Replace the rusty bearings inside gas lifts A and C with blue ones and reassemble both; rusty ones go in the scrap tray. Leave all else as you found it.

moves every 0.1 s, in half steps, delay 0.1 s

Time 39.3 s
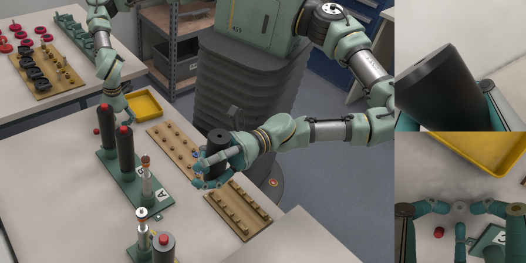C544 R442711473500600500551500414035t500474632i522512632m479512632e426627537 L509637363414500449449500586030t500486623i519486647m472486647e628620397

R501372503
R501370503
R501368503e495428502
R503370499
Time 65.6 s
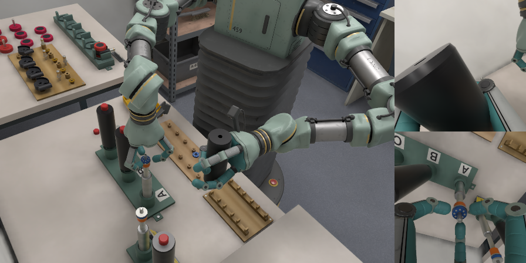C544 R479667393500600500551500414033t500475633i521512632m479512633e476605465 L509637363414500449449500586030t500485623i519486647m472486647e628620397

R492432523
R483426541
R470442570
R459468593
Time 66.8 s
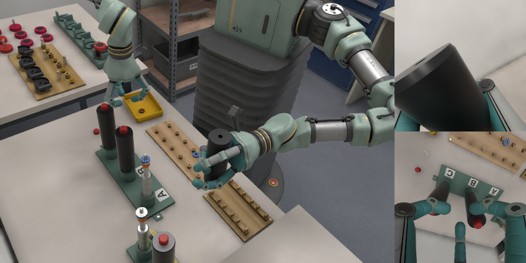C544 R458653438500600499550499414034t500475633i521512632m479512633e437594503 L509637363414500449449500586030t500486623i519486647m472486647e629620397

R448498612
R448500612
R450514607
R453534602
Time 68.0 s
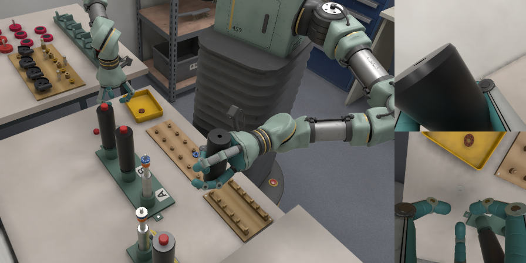C544 R442690474500600500551500414034t500475633i521512632m479512633e424613540 L509637363414500449449500586030t500486623i519486647m472486647e628620397

R501594503
R504570502
R502538501
hold
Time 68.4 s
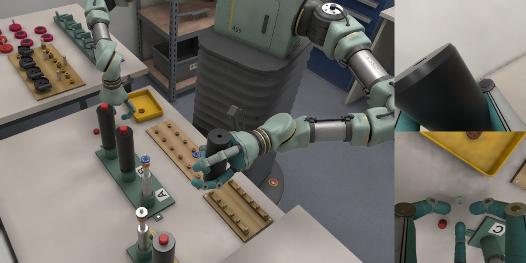C544 R442707474500600500551500414034t500475633i521512632m479512633e425623538 L509637363414500449449500586031t500485622i519486647m472486647e628620397

R501500503
hold
hold
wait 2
R501498498
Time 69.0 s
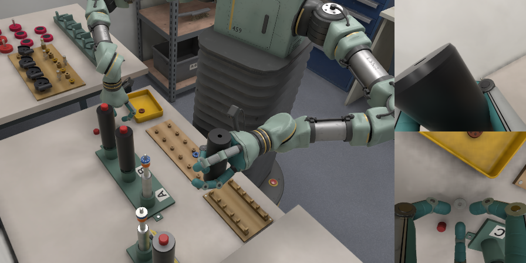C544 R442708474500600500551500414034t500475633i521512632m479512633e426624538 L509637363414500449449500586030t500486623i519486647m472486647e629620397

R502496496
hold
hold
hold
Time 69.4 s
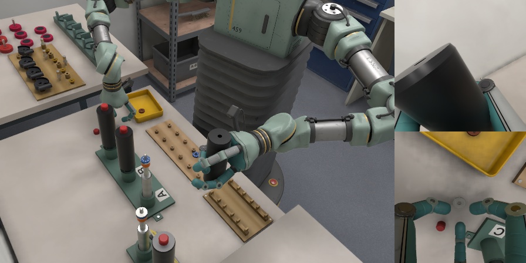C544 R442708473500600500551500414034t500475633i521512632m479512633e426624537 L509637363414500449449500586030t500485623i519486647m472486647e629620397

R500512500
R500526500
R500536500
R500534500
R500530500
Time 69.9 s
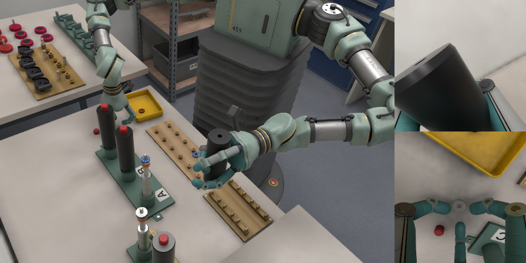C544 R442712473500600500551500414034t500475633i521512632m479512633e426627536 L509637363414500449449500586030t500486623i519486647m472486647e629620397

R500524500
R502514501
hold
hold
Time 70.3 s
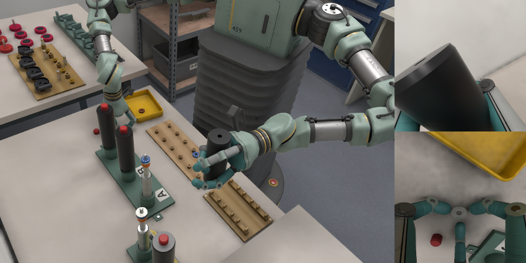C544 R442717472500600500550500414033t500475632i521512632m479512632e427629535 L509637363414500449449500586030t500487623i519486647m472486647e628620397

Ri501501501
Rm499501501
Rt500505501i497499501m503498501
Rt500505500i496498500m504498500
hold
Rt500503500i496498500m504498500
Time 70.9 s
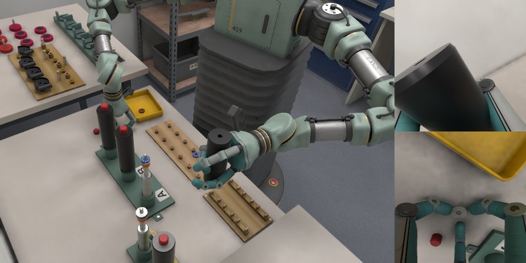C544 R442717472500600500550500414028t500479633i519511632m481511632e427630535 L509637363414500449449500586030t500485623i519486647m472486647e628620397

Rt500503500i496498500m504498500
hold
Rt500503501i496498501m504498501
Rt500498500i500500501m500500501
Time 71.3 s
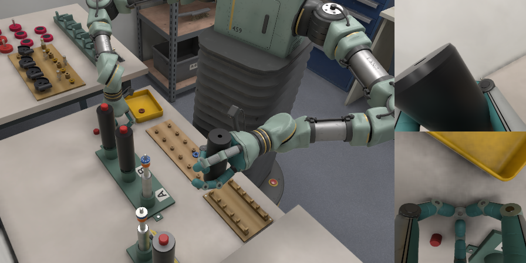C544 R442717472500600500550500414020t500482632i515509632m485509632e427630535 L509637363414500449449500586029t500487624i519486647m472486647e628620397

Rt500501499i498499498m502499498
Rt500503497i495497496m505497496
Rt500502498i496498497m504498497
Rt500503499m505497498
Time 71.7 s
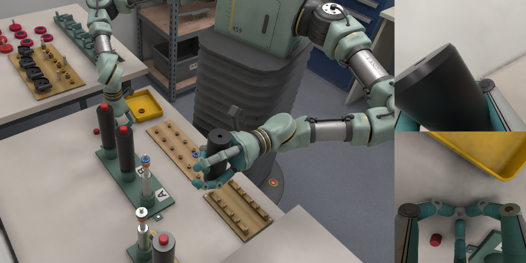C544 R442717472500600500551500414019t500482632i515509632m485508632e427630535 L509637363414500449449500586030t500486623i519486647m472486647e628620397

R501498503i495497498
R501488503
R501474503
R501446503
R501420503
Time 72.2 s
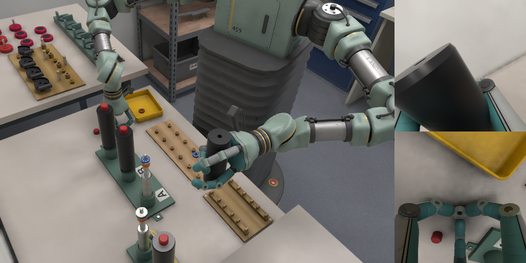C544 R442715472500600500551500414019t500482632i515508632m485508633e427629536 L509637363414500449449500586031t500485623i519486647m472486647e628620397

R501396503
R501382503e491434505
R502374501
R501374503
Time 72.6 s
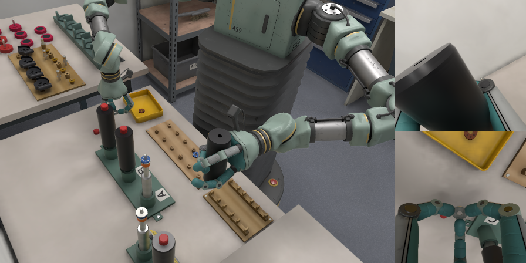C544 R442695472500600500551500414019t500481632i515508632m485508633e425619538 L509637363414500449449500586029t500487624i519486647m472486647e629620397

R501374503
R502374501
R505374494
R511380481
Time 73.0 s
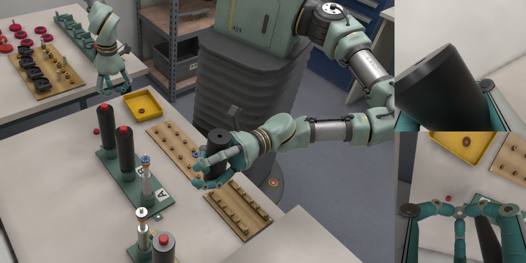C544 R442672472500600500550500414019t500481632i515508632m485508633e424607541 L509637363414500449449500586030t500486623i519486647m472486647e629620397

R526398455
R538422427e521452413
R548454406e528466392
R553478395
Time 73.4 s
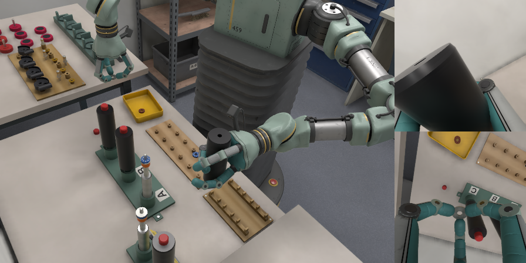C544 R446654462500600500551500414019t500481632i515508632m485508633e426596533 L509636363414500449449500586030t500485623i519486647m472486647e628620397

R555496391
R555502391
R555502391
R555502391
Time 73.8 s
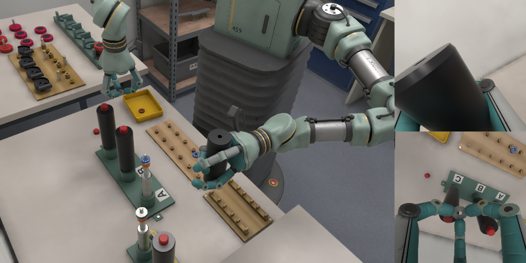C544 R456654441500600501550501414019t500481632i515508632m485508633e433594511 L509637363414500449449500586029t500487624i519486647m472486647e628620397

R557502392
R557502392
R555502391
R552502392
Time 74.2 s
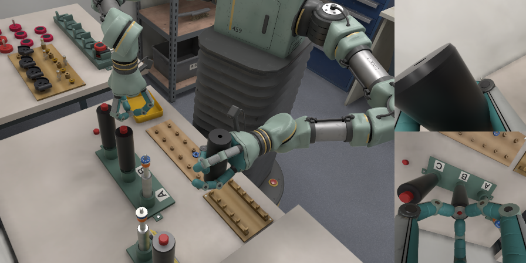C544 R466654420500600501550501414019t500481632i515508632m485508633e445594490 L509637363414500449449500586030t500486623i519486647m472486647e629620397

R551502400
R547504409
R538508423
R530512439
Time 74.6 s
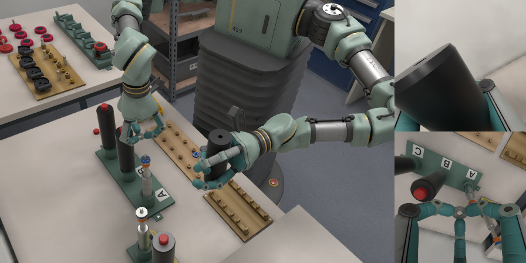C544 R475656400500600501551501414019t500481632i515508632m485508633e465596472 L509637363414500449449500586030t500486623i519486647m472486647e629620397

R519510465
R509504486
hold
hold
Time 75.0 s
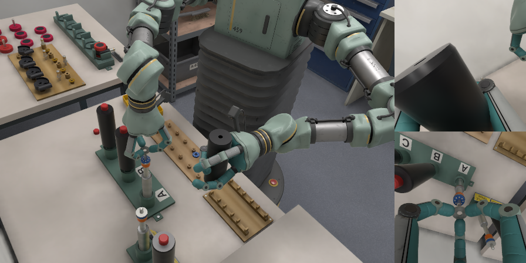C544 R479657392500600500551500414019t500481632i515508632m485508633e479599464 L510637363414500449449500586030t500486623i519486647m472486647e628620397

hold
hold
hold
hold
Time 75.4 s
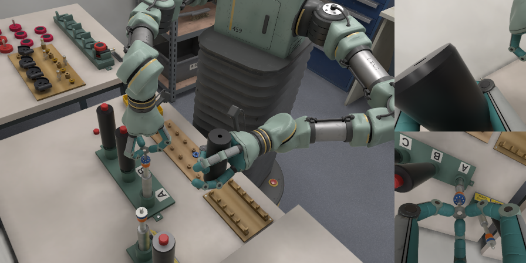C544 R478657392500600500550500414019t500481632i515508632m485508633e479599464 L509637363414500449449500586030t500487624i519486647m472486647e628620397

R501498512
R500498513
hold
hold
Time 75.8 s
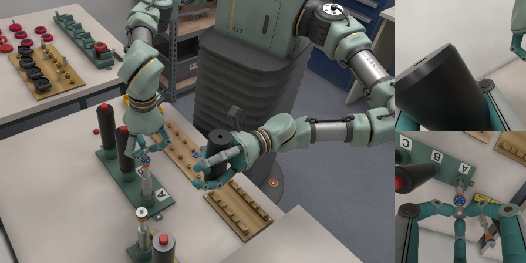C544 R479658393500600500551500414019t500481632i515508632m485508633e478599464 L509637363414500449449500586030t500486623i519486647m472486647e628620397

hold
R501510507
R501522507
R501530507
R501526507
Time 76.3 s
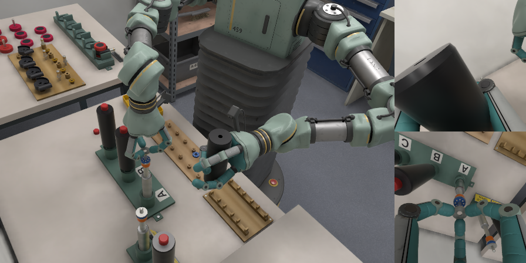C544 R479660393500600500550500414019t500481632i515508632m485508633e477600464 L509637363414500449449500586031t500485623i519486647m472486647e628620397

R501524507
R501522507
R501514507
hold
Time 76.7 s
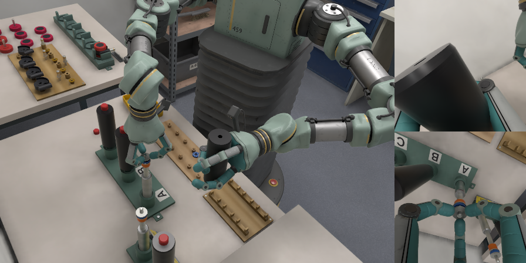C544 R479665393500600500550500414019t500481632i515508632m485508633e476603465 L509637363414500449449500586029t500487624i519486647m472486647e628620397

hold
hold
Rt500502499i498499499m503499499
Rt500501500i499500500m501500500
Rt500498500i501501500m499501500
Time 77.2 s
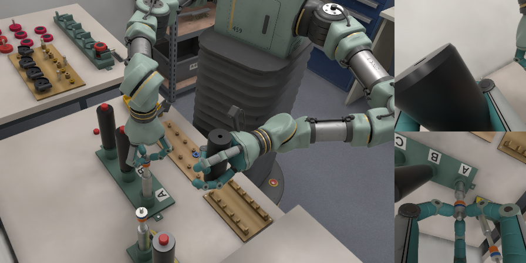C544 R479666393500600500551500414019t500482632i515508633m485508633e476604465 L509637363414500449449500586030t500486623i519486647m472486647e628620397

Rt500497500i503501500m497501500
Rt500495500i504502500m496502500
Rt500495500i506503500m494504500
Rt500496500i505503500
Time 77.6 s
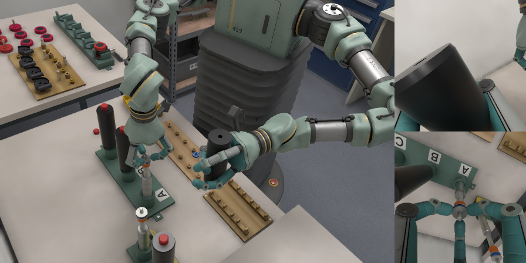C544 R479666393500600500550500414026t500478633i517510633m482509633e476604465 L509637363414500449449500586030t500486623i519486647m472486647e628620397

hold
hold
hold
R499484506 L491496509500502500500
R499464506 L475494517
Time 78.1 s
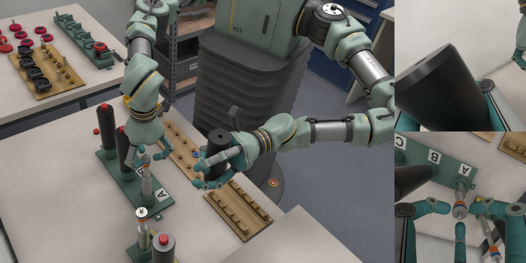C544 R479666393500600500551500414034t500475633i522512633m478512633e476604465 L509637363414500449449500586030t500486623i519486647m472486647e628620397

R492444516 L452494528500506500500
R476434537 L429494540501508498500
R455442563 L411494549501510498500
R439462584 L402494554500510500500
